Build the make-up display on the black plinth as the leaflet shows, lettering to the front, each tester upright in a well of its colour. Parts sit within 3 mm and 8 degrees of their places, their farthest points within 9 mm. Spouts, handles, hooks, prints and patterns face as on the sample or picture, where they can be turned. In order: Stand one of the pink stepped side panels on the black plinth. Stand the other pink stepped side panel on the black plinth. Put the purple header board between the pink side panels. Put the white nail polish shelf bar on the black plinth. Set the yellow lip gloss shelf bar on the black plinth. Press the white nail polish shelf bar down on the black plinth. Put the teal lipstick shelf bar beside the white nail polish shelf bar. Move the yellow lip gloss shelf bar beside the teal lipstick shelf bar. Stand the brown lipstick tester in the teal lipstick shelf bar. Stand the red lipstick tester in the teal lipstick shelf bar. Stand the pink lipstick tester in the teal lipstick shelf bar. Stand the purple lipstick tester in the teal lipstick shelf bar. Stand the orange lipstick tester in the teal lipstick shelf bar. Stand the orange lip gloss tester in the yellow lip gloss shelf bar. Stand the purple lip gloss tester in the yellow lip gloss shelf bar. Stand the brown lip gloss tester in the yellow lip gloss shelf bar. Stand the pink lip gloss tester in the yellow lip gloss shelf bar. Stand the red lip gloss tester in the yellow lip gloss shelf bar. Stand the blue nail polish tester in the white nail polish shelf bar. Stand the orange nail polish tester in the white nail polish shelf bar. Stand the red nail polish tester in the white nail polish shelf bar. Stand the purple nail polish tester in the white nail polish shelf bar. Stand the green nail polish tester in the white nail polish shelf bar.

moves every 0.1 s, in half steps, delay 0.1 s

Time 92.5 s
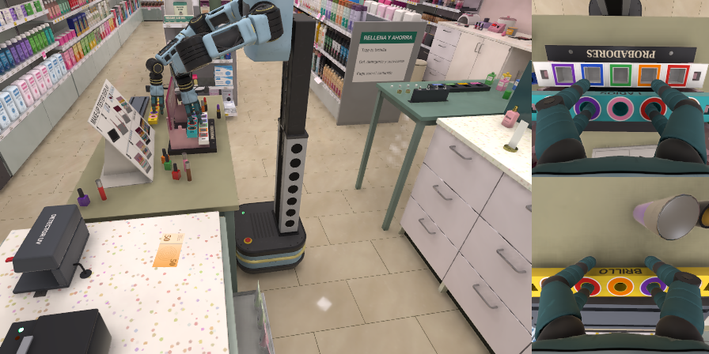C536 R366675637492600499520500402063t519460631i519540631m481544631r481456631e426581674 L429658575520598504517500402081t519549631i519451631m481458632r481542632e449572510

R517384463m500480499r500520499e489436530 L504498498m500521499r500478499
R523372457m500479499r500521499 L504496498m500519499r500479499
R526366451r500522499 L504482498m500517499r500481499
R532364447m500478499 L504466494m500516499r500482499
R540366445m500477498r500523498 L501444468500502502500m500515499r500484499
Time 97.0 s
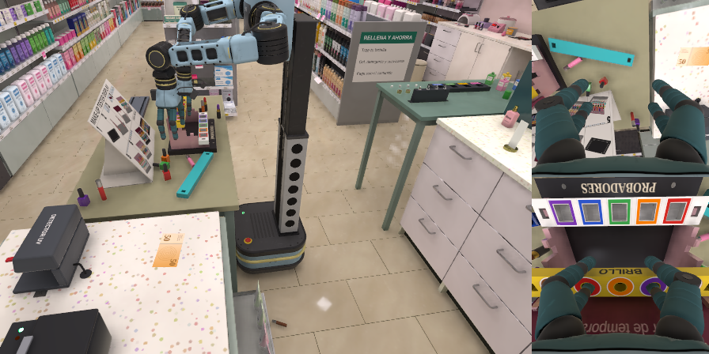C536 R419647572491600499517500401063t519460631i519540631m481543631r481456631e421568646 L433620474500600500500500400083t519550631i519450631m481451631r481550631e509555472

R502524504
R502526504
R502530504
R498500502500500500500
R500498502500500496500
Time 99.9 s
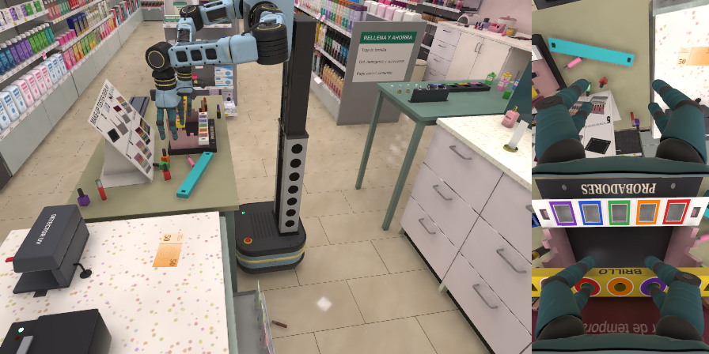C536 R419647572491600499517500401063t519460631i519540631m481543631r481456631e421568646 L433621474500600500500500400083t519550631i519450631m481451631r481550631e509555472

R502516506
R502520506
R502524506 L500500502
R502528506
R502530506
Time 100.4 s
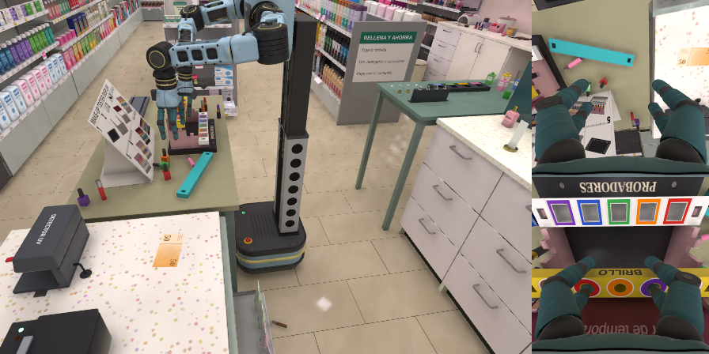C536 R419647572489599498517500401063t519460631i519540631m481543631r481456631e421569646 L433620474500600500500500400083t519550631i519450631m481451631r481550631e509555472

R498500502500500500500
R500500504502500498500
hold
hold
R502502504500500498500
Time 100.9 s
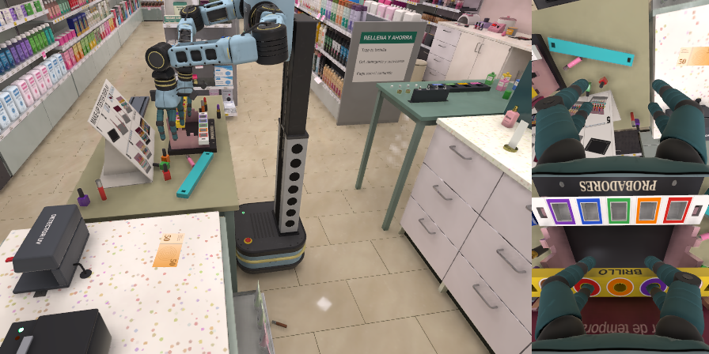C536 R419647572489599498517500401063t519460631i519540631m481543631r481456631e421569646 L433621474500600500500500400083t519550631i519450631m481451631r481550631e509555472

hold
R502502504500500498500
R502498506
R502492506502500498500
R504488506
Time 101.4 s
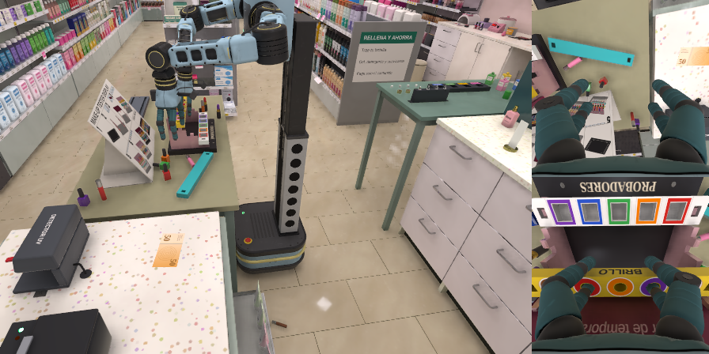C536 R419647572490599498517500401063t519460631i519540631m481543631r481456631e421569646 L433621474500600500500500400083t519550631i519450631m481451631r481550631e509555472

R504482504
hold
R502490502
hold
hold
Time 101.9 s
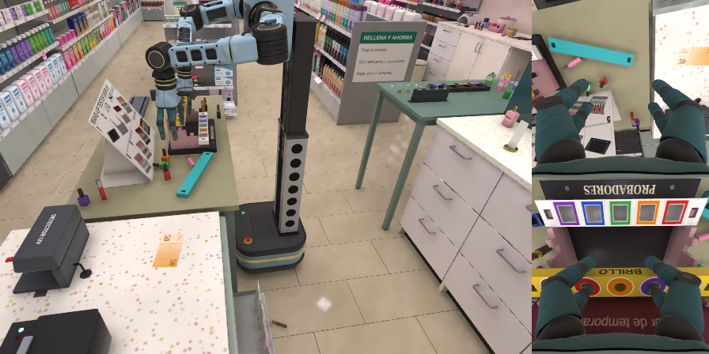C536 R419645572490600499517501401063t519460631i519540631m481543631r481456631e421568646 L433621474500600500500500400083t519550631i519450631m481451631r481550631e509555472

hold
R502500502
R500504502498500500500
R500508500
R500510500
R502512502
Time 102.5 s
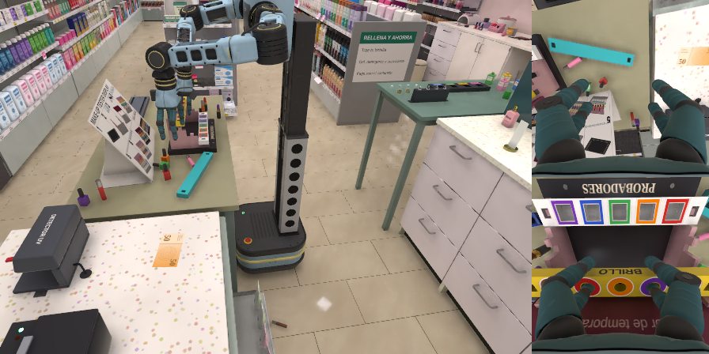C536 R419646572490600498517500401063t519460631i519540631m481543631r481456631e421568646 L433621474500600500500500400083t519550631i519450631m481451631r481550631e509555472

R502512502
R502512504
R502514504
R502518504
R502522504500500500500
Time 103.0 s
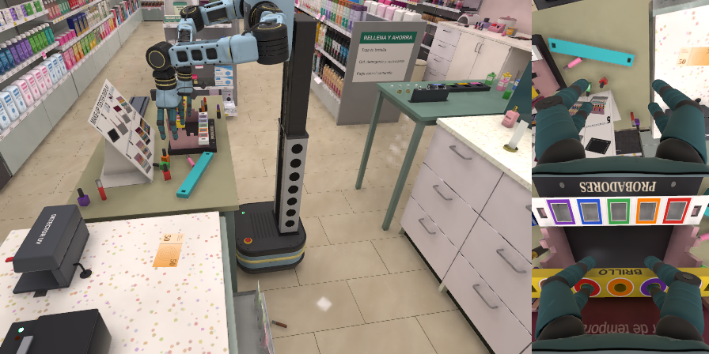C536 R419647572490599498517500401063t519460631i519540631m481543631r481456631e421569646 L433621474500600500500500400083t519550631i519450631m481451631r481550631e509555472

R502526506
R498522506
R500512506
R502502506
R502498506
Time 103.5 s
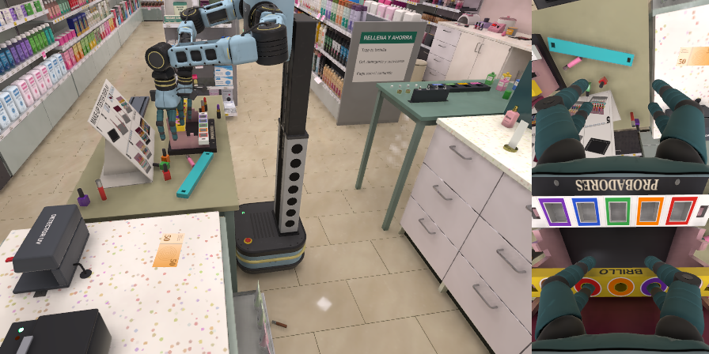C536 R419651572490599498517500401063t519460631i519540631m481544631r481457631e422571646 L433621474500600500500500400083t519550631i519450631m481451631r481550631e509555472

R502496506
hold
hold
hold
hold
R500498508
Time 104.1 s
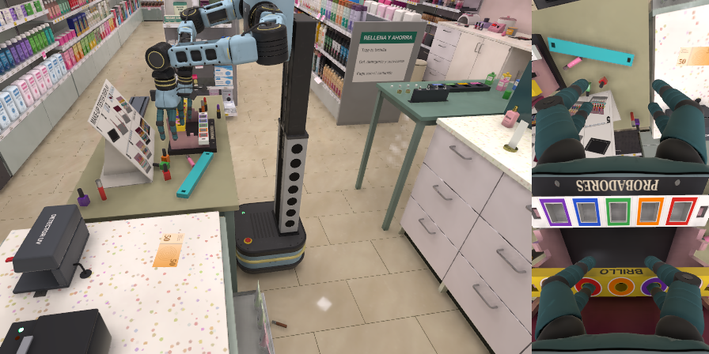C536 R419651572490599498517500401063t519460631i519540631m481545631r481458631e422571646 L433621474500600500500500400083t519550631i519450631m481451631r481550631e509555472

R500498510
R500498512
R500500514
hold
hold
hold
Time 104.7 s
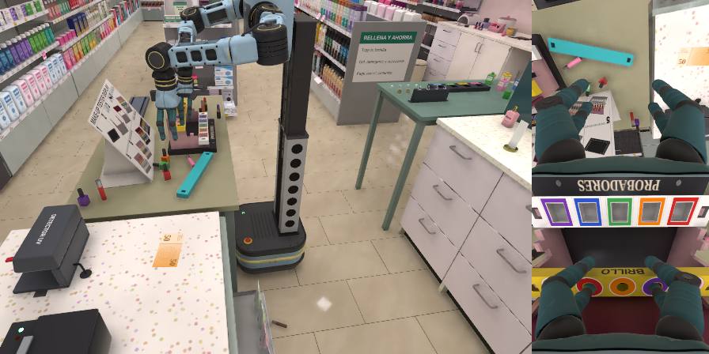C536 R419651572490599498517500402063t519460631i519540631m481547631r481460631e422571647 L433621474500600500500500400083t519550631i519450631m481451631r481550631e509555472

hold
Rr500540489
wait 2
R500500510
R500500512r500539489
R499500516
R499500518
R499500520
R499500520
R499500520r500536490
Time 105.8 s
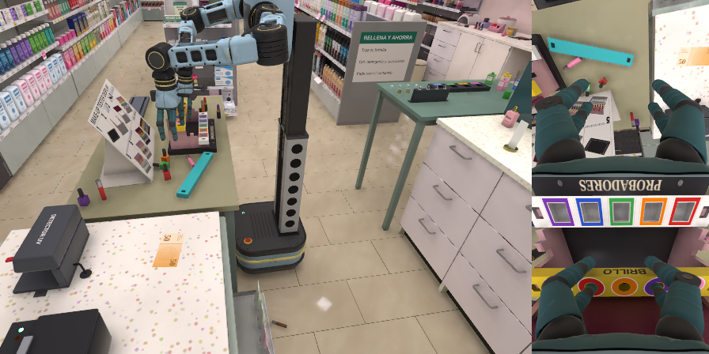C536 R418651573490599497518499402063t519460631i519540631m481550631r481463631e421571648 L433621473500600500500500400083t519550631i519450631m481451631r481550631e509555472

Rr500534490
hold
Rr500532491
Rr500531491
Rr500530492
Rr500529492
Rr500528492
Rr500527493
Rr500526493
hold
R499500516r500525494
R499500518r500524494
R499500520r500523494
R499500522r500522495
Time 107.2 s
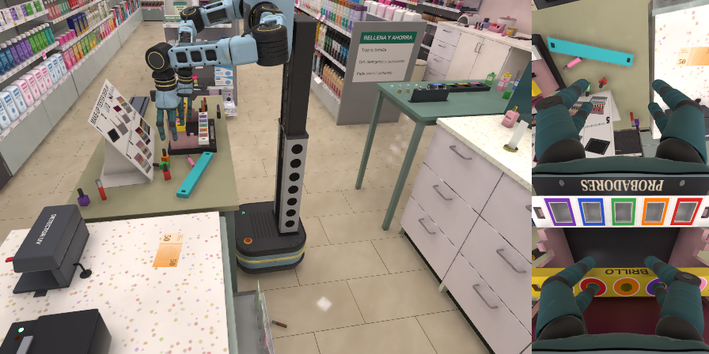C536 R418651574490599497518499402063t519460631i519540631m481552631r481465631e421571649 L433621473500600500500500400083t519550631i519450631m481451631r481550631e509555472

R497500524
R497500526r500520495
R497500526r500519496
R497500528r500518496
Rr500516497
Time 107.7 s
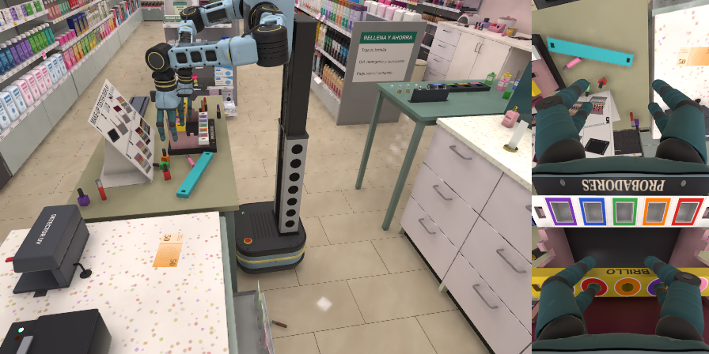C536 R418651574490599497518499402063t519460631i519540631m481554630r481466631e421571650 L433621473500600500500500400083t519550631i519450631m481451631r481550631e509555472

Rr500515497
Rr500513498
Rr500512498
Rr500510498
Rr500509499
Rr500508499
Rr500506499
R502498510498500500500r500505499
Rr500504500
Rr500504500
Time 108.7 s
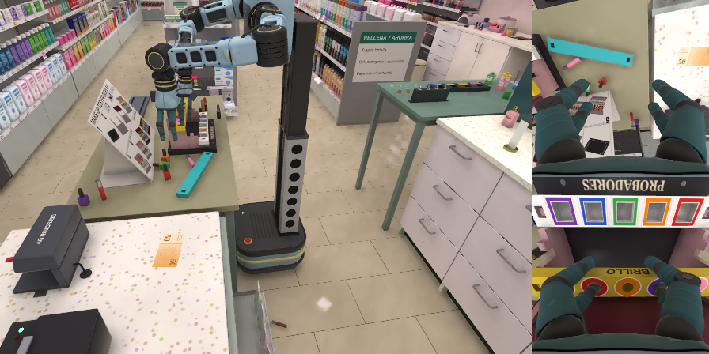C536 R418651574490599497519499402063t519460631i519540631m481553631r481465631e421571650 L433621473500600500500500400083t519550631i519450631m481451631r481550631e509555472

Rr500505500
Rr500505500
Rr500504500
R501500516502502500500
R500498514
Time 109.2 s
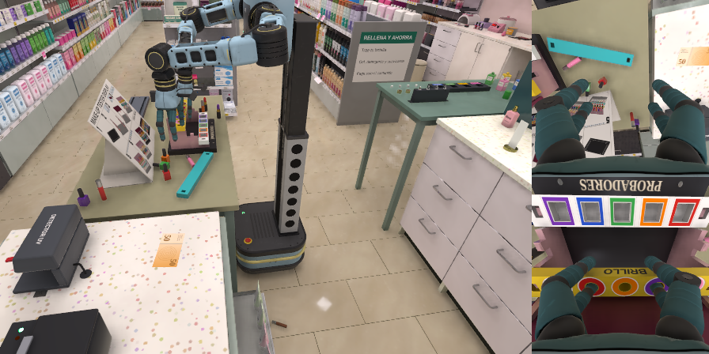C536 R418651573490599496519498402063t519460631i519540631m481550631r481461631e421571650 L433621473500600500500500400083t519550631i519450631m481451631r481550631e509555472

R500498510504504498500r500505500
R502498508506504498500
R502500506
R500500510504502498500
R500500512r500509499
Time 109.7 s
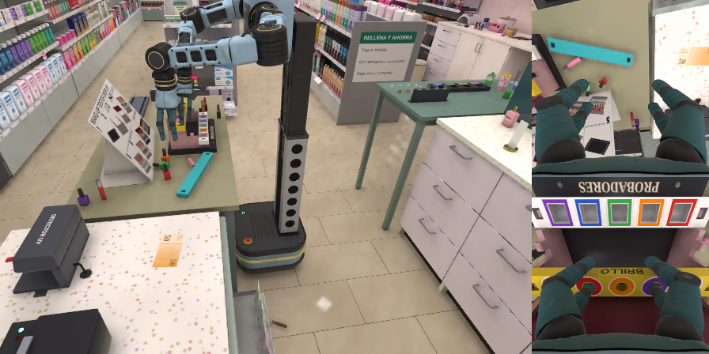C536 R419651572492600499518500402063t519460631i519540631m481545632r481457631e422571647 L433621474500600500500500400083t519550631i519450631m481451631r481550631e509555472

hold
Rr500512499
hold
Rr500513499
Rr500514499
Rr500515499
hold
R500498514r500516499
R500496514r500517499
R500494514
Rr500518498
R500492514r500519498
R500490514r500520498
hold
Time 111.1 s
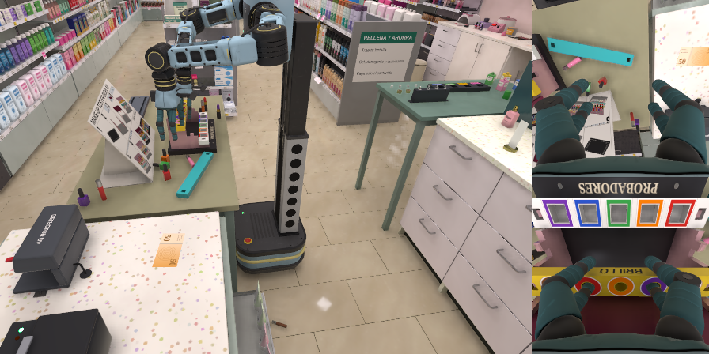C536 R419650572493600499518500402063t519460631i519540631m481544631r481456631e422571647 L433621473500600500500500400083t519550631i519450631m481451631r481550631e509555472

Rr500521498
Rr500521498
Rr500522498
hold
Rr500523498
Rr500523497
Rr500524497
R500496512
Rr500525497
hold
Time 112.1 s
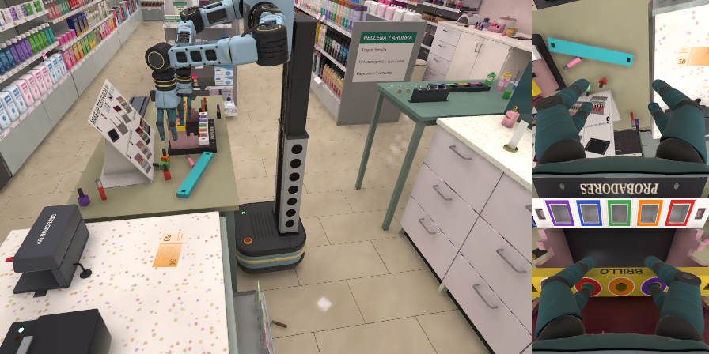C536 R419650572492600500518501402063t519460631i519540631m481544632r481457631e422571646 L433621474500600500500500400083t519550631i519450631m481451631r481550631e509555472

Rr500526497
R500496510
R502496508r500527497
R502496506
Rr500528496
R502496506r500529496
Rr500530496
hold
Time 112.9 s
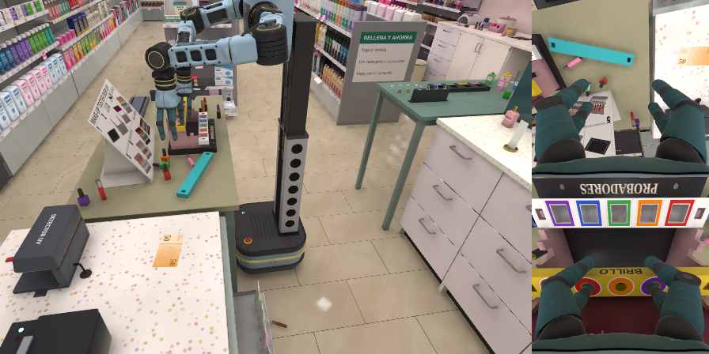C536 R419650572492600500517501402063t519460631i519540631m481544632r481457631e422571645 L433621474500600500500500400083t519550631i519450631m481451631r481550631e509555472

Rr500531496
Rr500532495
hold
Rr500533495
hold
Rr500534494
Rr500535494
R502496502
R502494500r500536493
R502490498
R502486498r500537493
R502482498r500538493
R504480500r500539492
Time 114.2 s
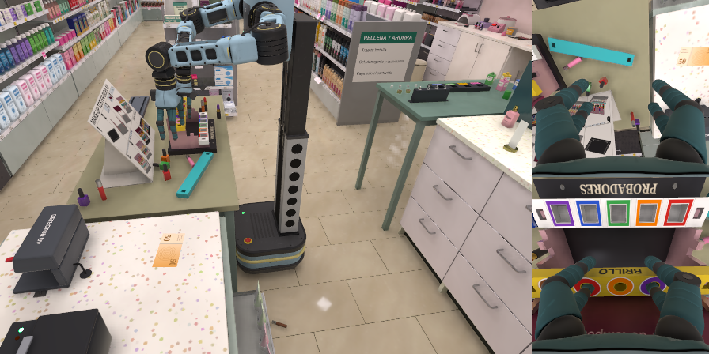C536 R419649571492600500517502402063t519460631i519540631m481543632r481456631e422571644 L433621474500600500500500400083t519550631i519450631m481451631r481550631e509555472

R504480500
R504480502r500541491
R502480502
R502480502r500542490
R502484502
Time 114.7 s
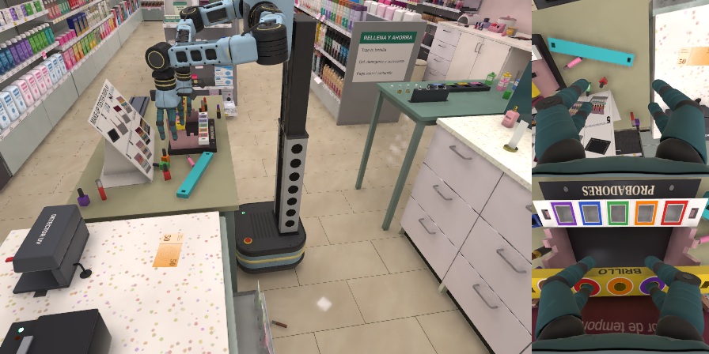C536 R419646571492600501517503401063t519460631i519540631m481543632r481456631e422569644 L433621474500600500500500400083t519550631i519450631m481451631r481550631e509555472

Rr500543490
hold
Rr500544489
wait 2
R502492502492500500500
R502492502490500500500m500457488
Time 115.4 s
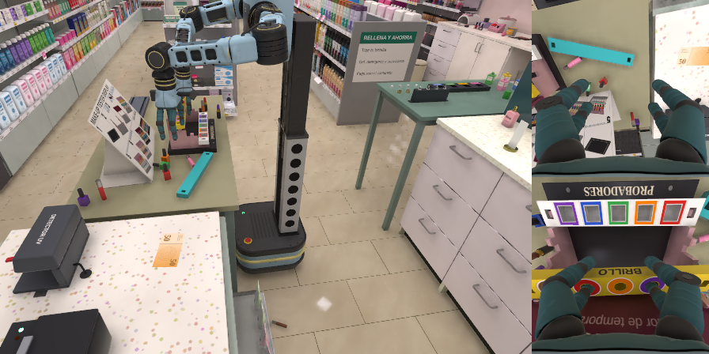C536 R419645571492600502517503402063t519460631i519540631m481543632r481456631e422569644 L433621474500600500500500400083t519550631i519450631m481451631r481550631e509555472

R502490504488500500500
R502490504488500500500
R504490504486500498500m500457489r500544489
Rr500544489
hold
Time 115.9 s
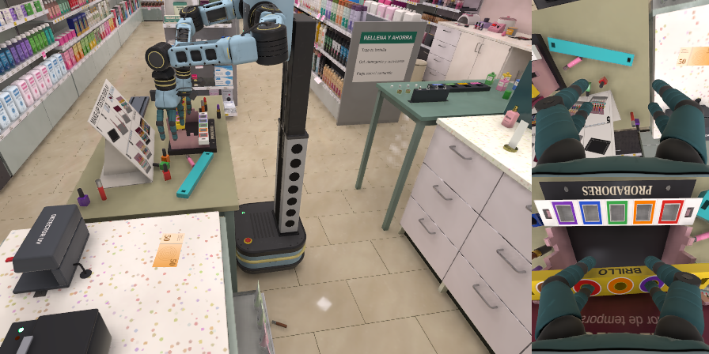C536 R419644571493600499517501401063t519460631i519540631m481543632r481456631e421569646 L433621474500600500500500400083t519550631i519450631m481451631r481550631e509555472

R502492502490500500500m500457488
hold
hold
Rm500464489
hold
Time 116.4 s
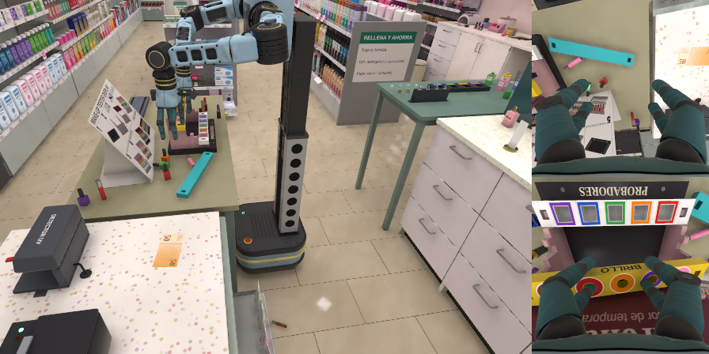C536 R419643571493600495517496401063t519460631i519540631m481538632r481459631e421569648 L433621474500600500500500400083t519550631i519450631m481451631r481550631e509555472

Rm500465489
Rm500466490
R502500502
R502502504496500500500m500467490
R502504504492500498500
R502508506490500498500m500468490
R502508506490500498500
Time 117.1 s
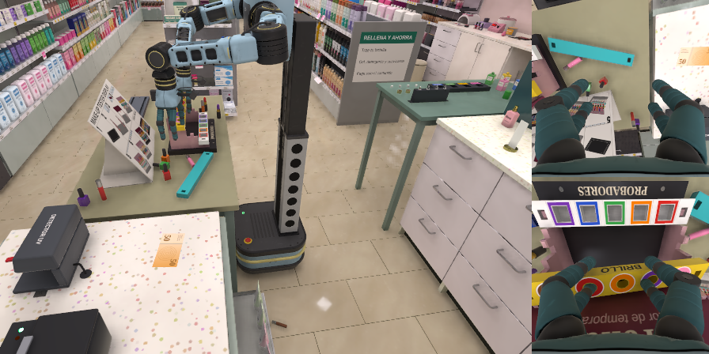C536 R419644571493600493517494402063t519460631i519540631m481538632r481459631e421569649 L433621474500600500500500400083t519550631i519450631m481451631r481550631e509555472

R502508506490500498500m500468491
R502508506490500498500m500469491
R502508504
R502508504492498500500
R502506502494498500500m500469491
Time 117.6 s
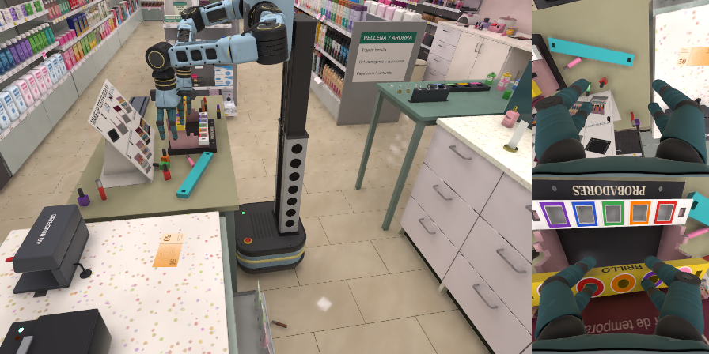C536 R419646572495599487516488402063t519460631i519540631m481539631r481461631e421571653 L433621474500600500500500400083t519550631i519450631m481451631r481550631e509555472

R502506502494498500500
R502506502494500500500r500539489
R502508502m500469492
R502508502494500498500
R502508502
